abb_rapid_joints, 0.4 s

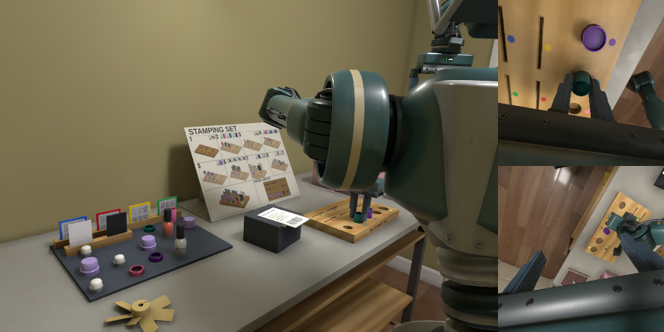R joints 132 23 -101 89 -52 97 -115, 411 -69 379, 0 0 -100, 0 100 0, 110. L joints 93 20 -111 87 -87 70 27, 483 64 48, 1 0 -100, -64 -77 0, 24. Torso joints 371. Base. Camera -482 317 414, 97 8 -24, 9 -99 5
T_ROB_R: MoveAbsJ [131.8,22.8,-101.0,89.3,-51.9,96.8,-115.0], vmax, fine, tool0;
T_ROB_R: g_MoveTo 110.0;
T_ROB_L: MoveAbsJ [92.8,19.6,-110.6,87.0,-86.5,70.2,26.8], vmax, fine, tool0;
T_ROB_L: g_MoveTo 24.3;
Set_torso [371.3];
Set_base [0.0,0.0,0.0];

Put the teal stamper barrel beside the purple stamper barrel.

T_ROB_L: g_MoveTo 39.3;
Set_base [-0.1,0.0,0.0];
